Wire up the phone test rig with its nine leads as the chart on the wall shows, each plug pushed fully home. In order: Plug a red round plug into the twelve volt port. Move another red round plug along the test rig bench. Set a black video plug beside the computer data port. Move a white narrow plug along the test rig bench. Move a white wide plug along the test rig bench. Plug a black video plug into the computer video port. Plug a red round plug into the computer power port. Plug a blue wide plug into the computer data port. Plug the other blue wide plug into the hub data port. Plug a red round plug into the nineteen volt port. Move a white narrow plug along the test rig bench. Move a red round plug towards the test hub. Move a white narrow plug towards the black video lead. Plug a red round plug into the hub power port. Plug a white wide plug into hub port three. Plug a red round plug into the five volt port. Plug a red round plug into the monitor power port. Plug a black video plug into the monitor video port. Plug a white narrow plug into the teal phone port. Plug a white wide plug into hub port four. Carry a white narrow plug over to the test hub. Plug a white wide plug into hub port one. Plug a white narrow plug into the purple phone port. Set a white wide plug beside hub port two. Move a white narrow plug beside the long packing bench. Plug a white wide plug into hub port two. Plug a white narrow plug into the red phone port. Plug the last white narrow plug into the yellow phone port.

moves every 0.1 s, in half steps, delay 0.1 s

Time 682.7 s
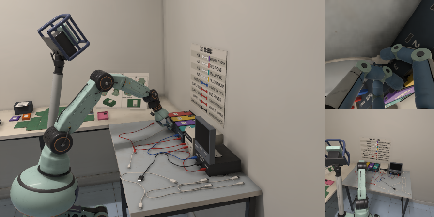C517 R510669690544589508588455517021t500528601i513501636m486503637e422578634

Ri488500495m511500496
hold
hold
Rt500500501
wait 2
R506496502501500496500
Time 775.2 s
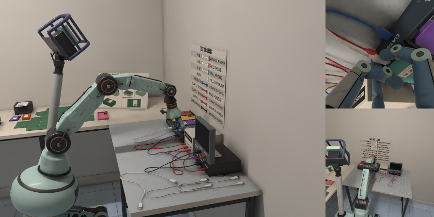C517 R522658653523597496593479530020t500528600i513501633m487501632e429580624

R504500501508500496500
R506500499521500498500
R507500500524500497500
R506500499517500497500
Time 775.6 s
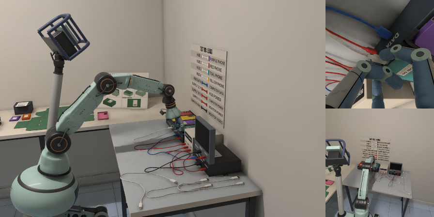C517 R523658653526597502592475529020t500528600i513501633m487501632e428578621

hold
hold
hold
hold
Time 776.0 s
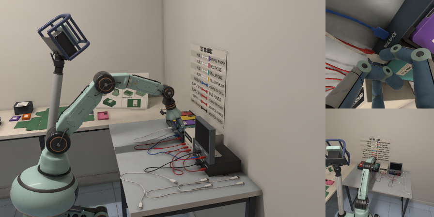C517 R523658653527596507592472527020t500528600i513501633m487501632e427577620

hold
R502500501
hold
hold
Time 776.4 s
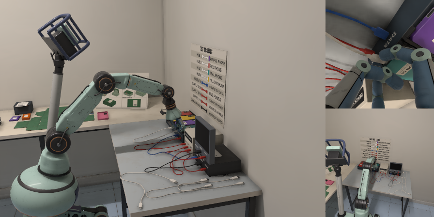C517 R523658653527596507592472527020t500528600i513501633m488501632e427577620

hold
hold
hold
R502498501503500502500
R502498501506500502500
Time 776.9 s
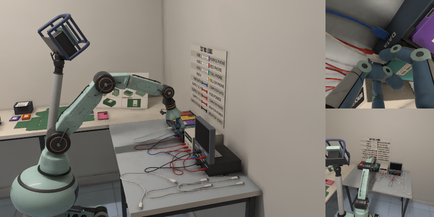C517 R523658653526596507592473527019t500528600i512501633m488501632e428577620

R502498501509500501500
R503498502510500503500
R503498502512500504500
R504498501512500504500
